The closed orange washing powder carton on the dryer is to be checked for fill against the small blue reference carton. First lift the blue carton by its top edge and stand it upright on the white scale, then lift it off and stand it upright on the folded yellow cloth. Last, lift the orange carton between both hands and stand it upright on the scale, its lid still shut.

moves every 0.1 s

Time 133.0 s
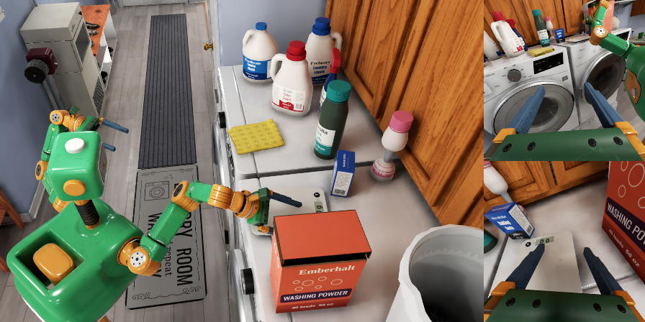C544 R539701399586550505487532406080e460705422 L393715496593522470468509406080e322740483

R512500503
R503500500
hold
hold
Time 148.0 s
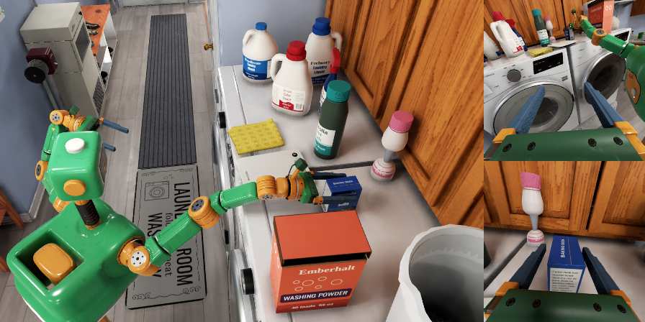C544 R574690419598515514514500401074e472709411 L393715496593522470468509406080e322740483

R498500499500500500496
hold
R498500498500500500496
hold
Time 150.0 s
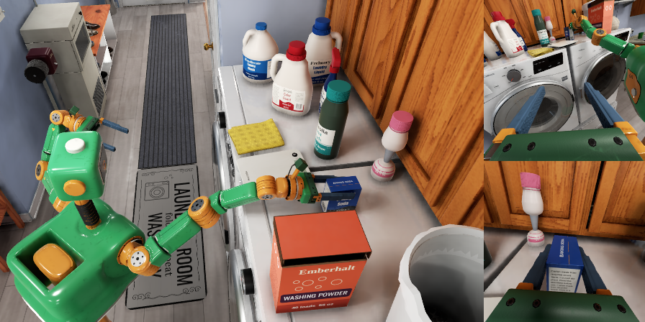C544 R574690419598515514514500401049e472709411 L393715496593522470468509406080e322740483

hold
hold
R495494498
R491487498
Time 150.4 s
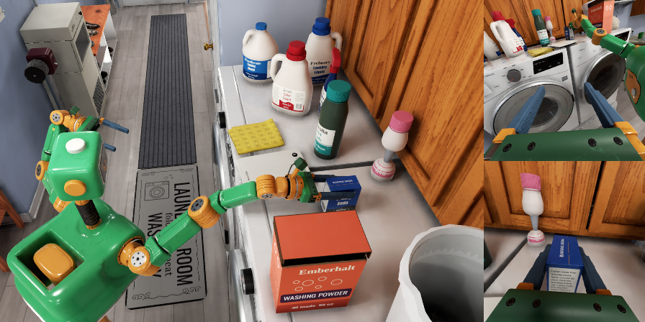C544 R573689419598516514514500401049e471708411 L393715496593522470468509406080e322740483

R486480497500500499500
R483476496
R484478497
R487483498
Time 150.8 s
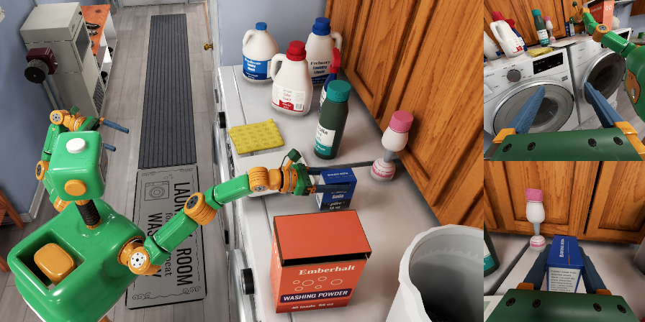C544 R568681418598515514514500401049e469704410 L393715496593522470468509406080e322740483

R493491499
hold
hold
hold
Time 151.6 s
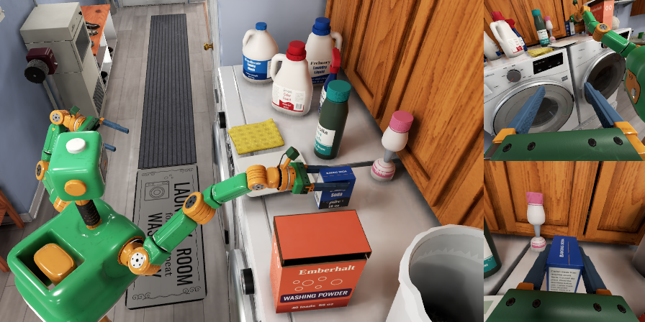C544 R567679418598515514514500401049e468703410 L393715496593522470468509406080e322740483

R495498499
hold
hold
hold
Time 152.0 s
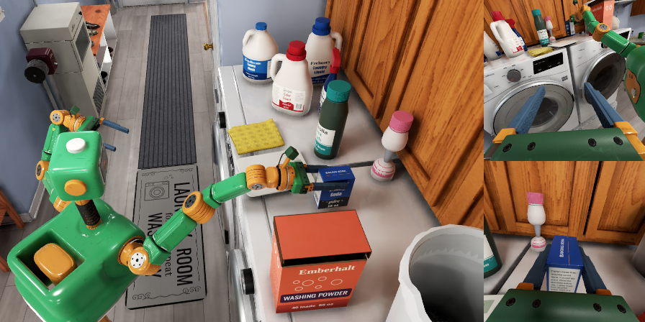C544 R567679418598515514514500401049e468703410 L393715496593522470468509406080e322740483

R487499507500497500500
R476500517500494500500
R466500527500492500500
R460500534500490500500
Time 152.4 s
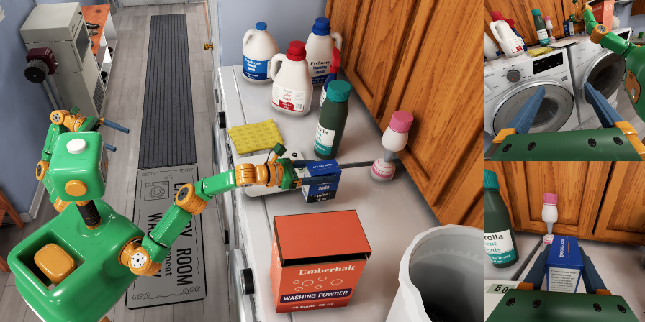C544 R557679426596515523523500403049e462703419 L393715496593522470468509406080e322740483

R458500536500490500500
R459501536500489500500
R460501535500489500500
R461501534501489501500
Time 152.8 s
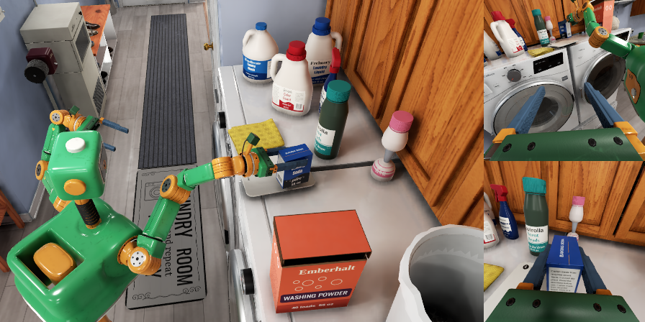C544 R539680443591515538538500408049e449705429 L393715496593522470468509406080e322740483

R461500533501489501500e483512514
R462500532500489500500e490518513
R471507525500491499500e495522512
R482513515500494500500e501523509
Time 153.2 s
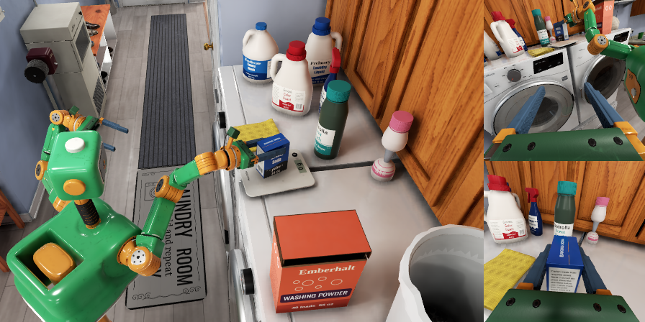C544 R525682455585515550550500414049e443712435 L392715496593522470468509406080e322740483

R492513506500497500500e503519506
R498510499e502514504
R500505497
hold
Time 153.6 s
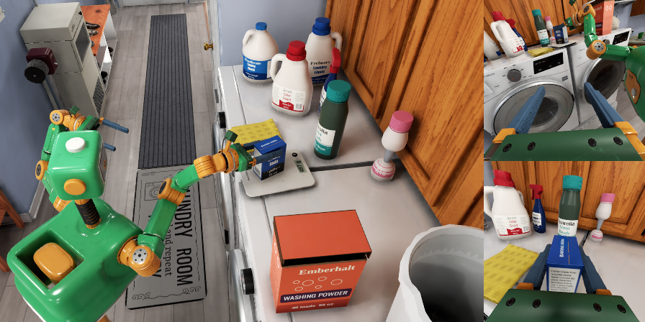C544 R524686457585515551552500414049e444717437 L393715496593522470468509406080e322740483

hold
R500501497
R500500497500500500500
hold
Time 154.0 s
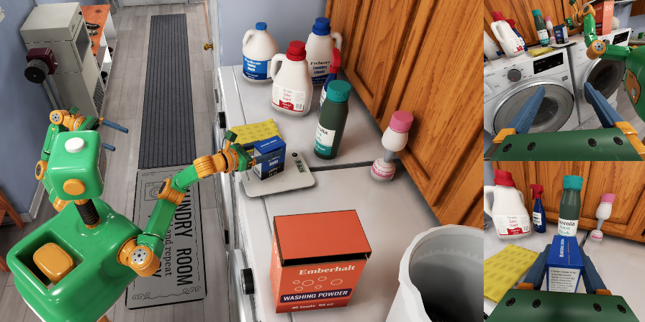C544 R524686457585515551552499414049e444717437 L393715496593522470468509406080e322740483

hold
hold
R501500498500500500523
hold
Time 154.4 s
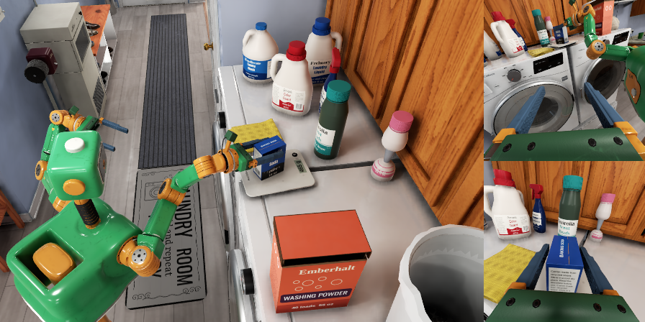C544 R524686457585515551552499414070e444717436 L392715496593522470468509406080e322740483

hold
hold
hold
hold
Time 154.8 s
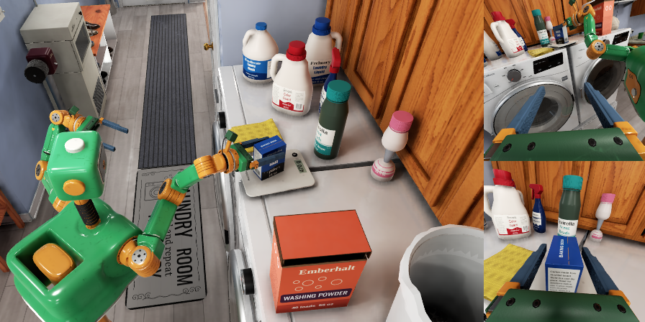C544 R524686457585515551552499414072e444717436 L393715496593522470468509406080e322740483

hold
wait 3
R501501497
R503501497
R504501498501500500500
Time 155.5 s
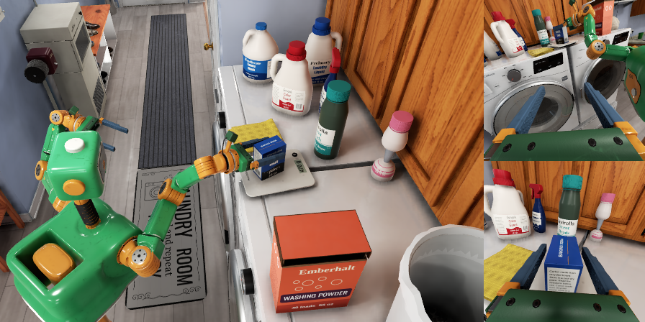C544 R525686456585515551552499414072e445718436 L392715496593522470468509406080e322740483

hold
hold
hold
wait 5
R500500497
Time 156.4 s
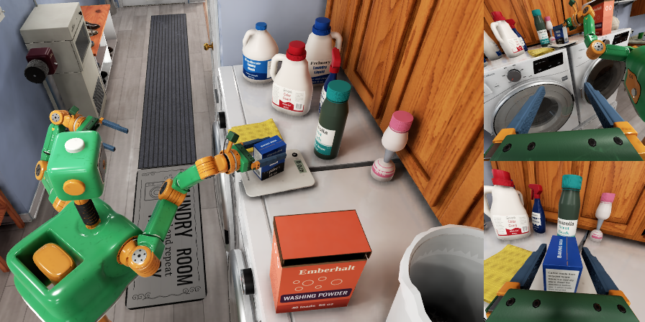C544 R525686457585515551552500414072e445718436 L393715496593522470468509406080e322740483

R500500497500500501496
hold
R500500498500500500496
hold
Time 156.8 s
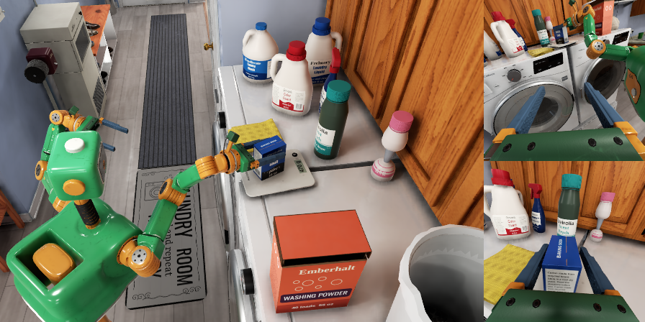C544 R525686456585515551552500414064e445717436 L393715496593522470468509406080e322740483

R500500498500500500496
hold
R500500498500500500496
hold
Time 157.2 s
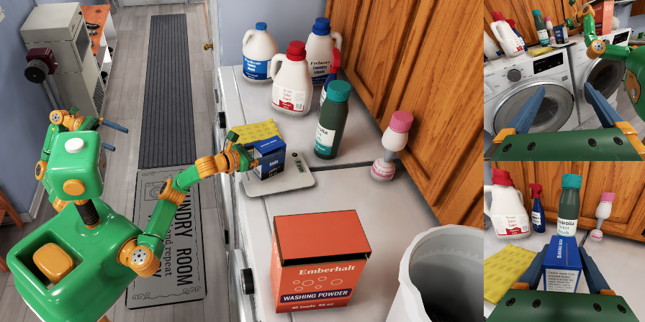C544 R525686456585515551552500414056e445717436 L393715496593522470468509406080e322740483

R501500498500500500496
hold
R501500497501500500496
hold
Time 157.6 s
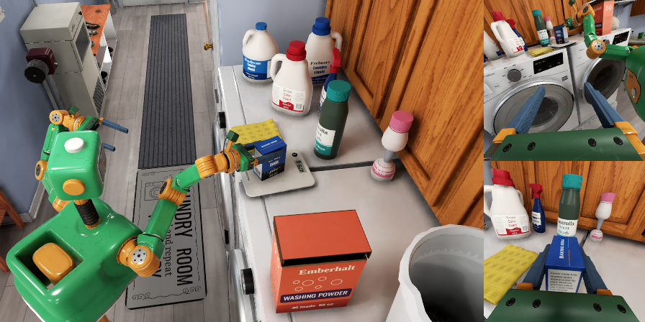C544 R525686457585515551552500414050e445717436 L392715496593522470468509406080e322740483

R500500497500500500496
hold
R500500497500500500496
hold
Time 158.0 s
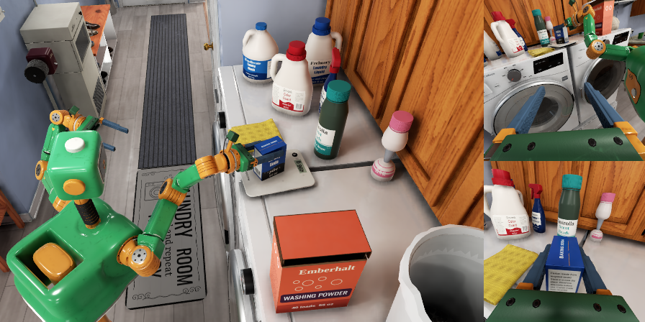C544 R525686457585515551552500414049e445717436 L393715496593522470468509406080e322740483

R500500497500500500505
hold
hold
R500494497501500500500e505499498
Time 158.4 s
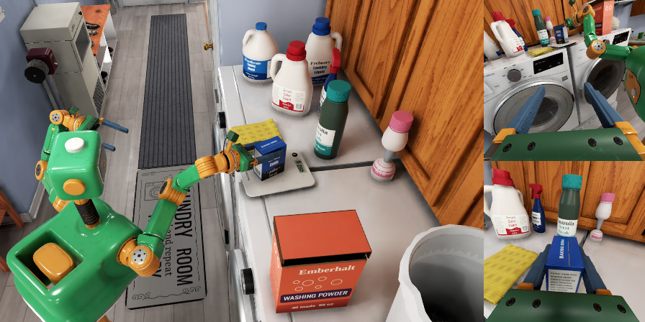C544 R525686457585515551552499414049e445717436 L393715496593522470468509406080e322740483

R500487497e511495495
R500482497e511495494
R499482497e509495494
R498488498e507497496
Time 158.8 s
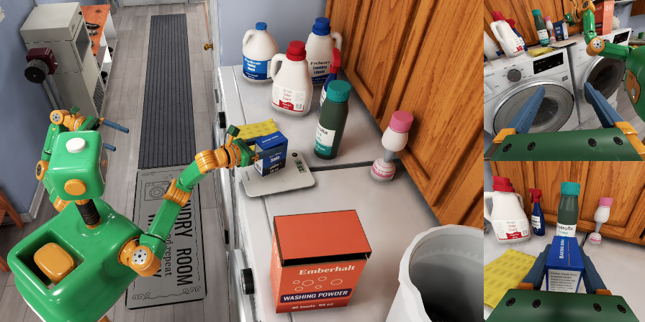C544 R526680456585516551551500414049e449715434 L393715496593522470468509406080e322740483

Re502500499
hold
hold
hold
hold
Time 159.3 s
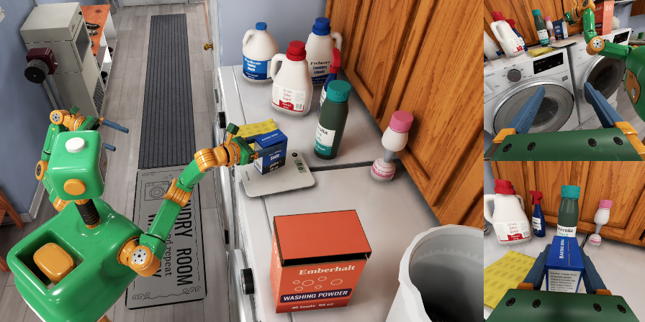C544 R526679456585515551552500414049e450715434 L393715496593522470468509406080e322740483

hold
R498499497
hold
hold
hold
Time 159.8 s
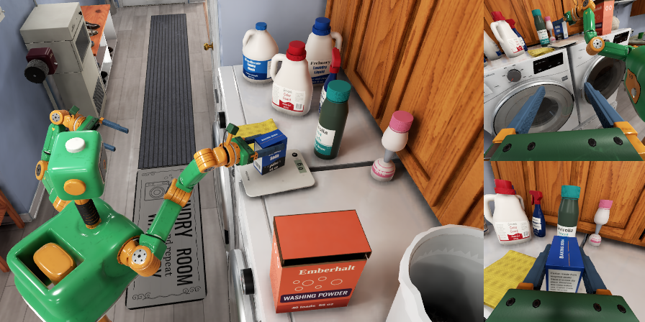C544 R525679456585515551552500414049e450715434 L393715496593522470468509406080e322740483

R496498508500498500500e501504500
R492498520500496500500e503505500
R488499533500493499500
R486499542500491499500
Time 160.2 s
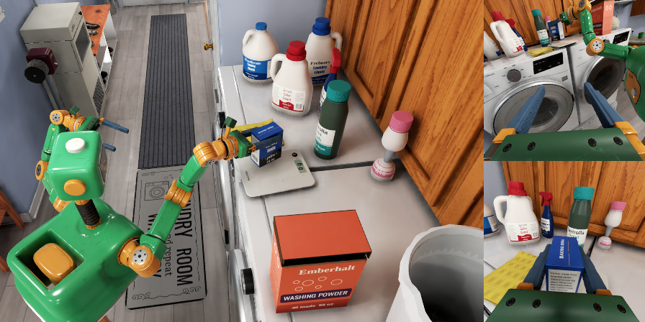C544 R522679467581515557558500418049e450716434 L393715496593522470468509406080e322740483

R483499547500490500500
R482499547501490500500
R482499546501489500500
R483499545500489499500
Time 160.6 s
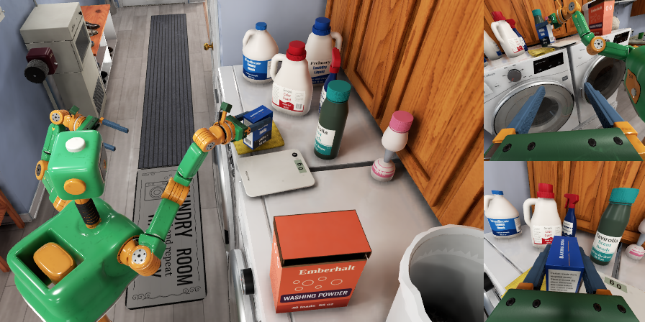C544 R516680489572515568569500427049e448714434 L393715497593522470468509406080e322740483

R486501539500491499500
R490506531501493500500
R496510517
R501513506
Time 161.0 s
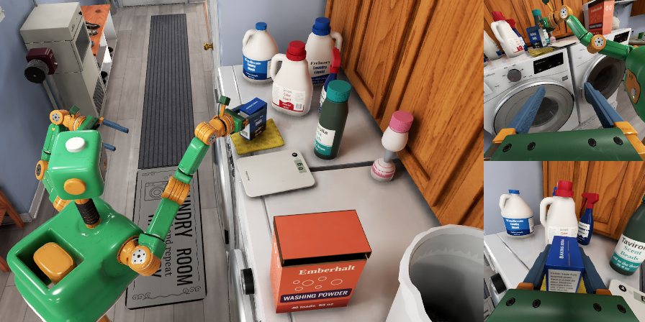C544 R513683502566515573574500433049e448712433 L393715497593522470468509406080e322740483

R501511499
R500508496
hold
hold
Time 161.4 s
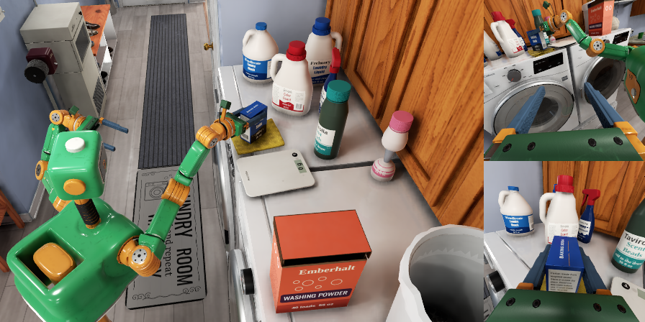C544 R513686502566515573574500433049e447716435 L393715496593522470468509406080e322740483

hold
hold
R500501497500500500531
hold
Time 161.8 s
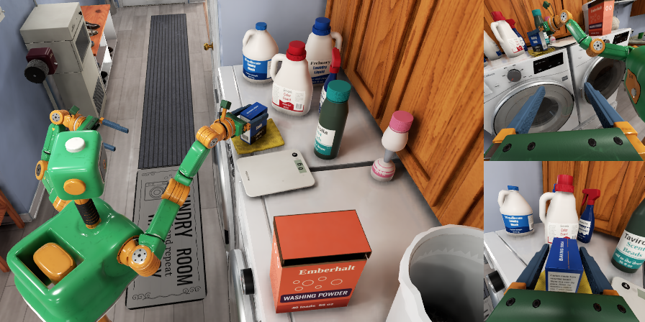C544 R513686502566515573574500433072e448716435 L393715496593522470468509406080e322740483

hold
hold
hold
hold
hold
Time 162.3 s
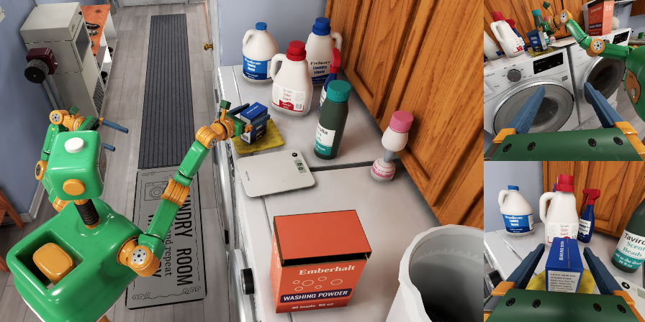C544 R513686502566515573574500433080e447716435 L393715496593522470468509406080e322740483

hold
R501500497
hold
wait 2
R495490492
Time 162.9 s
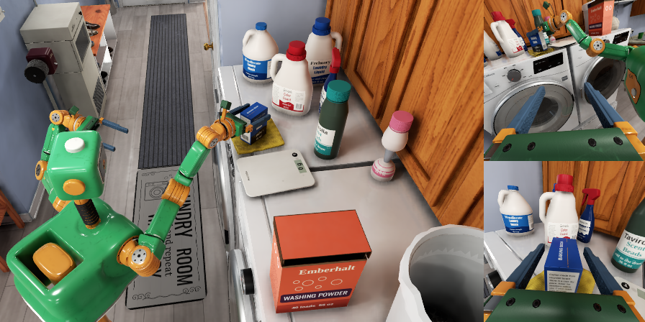C544 R513686501566515573574500433080e448716435 L393715496593522470468509406080e322740483

R489479485
R482469478
R479464472501500500500
R485472461505503502500
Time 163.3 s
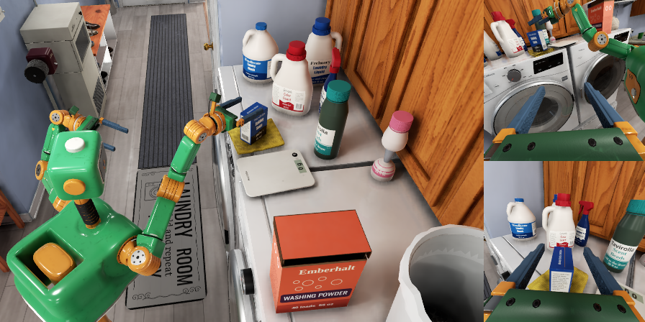C544 R505672491567514573574501432080e445709433 L392715496593522470468509406080e322740483

R495485452509507504500e498509505
R504498449512510505500e507521507
R509505448513512505500e511526506
R510508448514512505500e514524503
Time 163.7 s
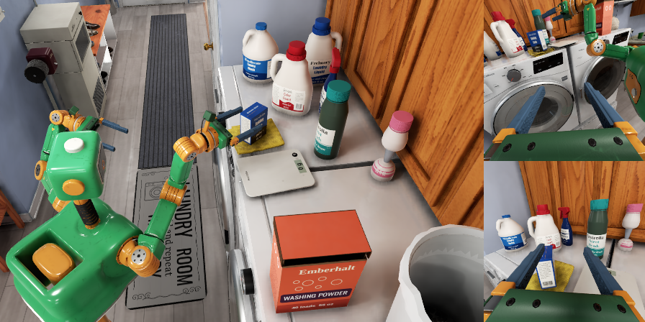C544 R506671470576506564563519424080e446716435 L393715496593522470468509406080e322740483

R508508447514512505500e512518501
R506508445514512506500
R505507443515512506500
R504507441515511506500
